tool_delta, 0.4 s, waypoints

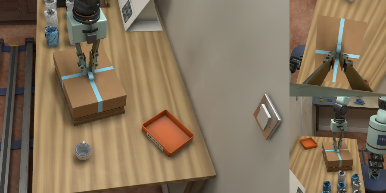R -117 929 954, 1 100 0, 92 -1 39, 17. Camera 1067, 8 74 66, 99 -11 0

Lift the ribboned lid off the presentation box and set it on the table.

R500545444500500500490
